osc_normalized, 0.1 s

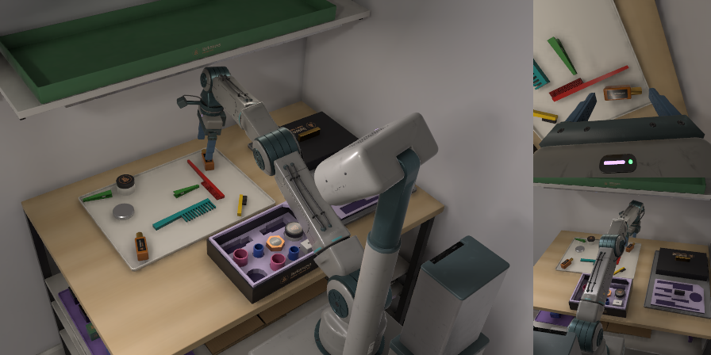R 766 -57 71, 5 15 -99, 94 -35 0, 96. Base. Camera -473 721 1145, 60 -49 -63, -61 -79 4

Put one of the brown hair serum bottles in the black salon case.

[0.003, -0.004, -0.044, 0.000, 0.000, 0.000, -0.74, 0.000, 0.000, 0.000]
